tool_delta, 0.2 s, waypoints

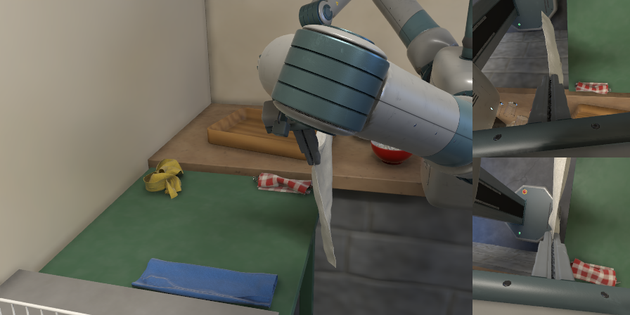R 223 405 1209, 9 93 -35, -94 19 27, 2. L 148 410 942, 30 85 43, -94 19 27, 2. Base. Camera 694, -2 39 92, 100 4 0

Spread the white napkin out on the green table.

R486506540504500501498 L521506537503500498498 B500500500
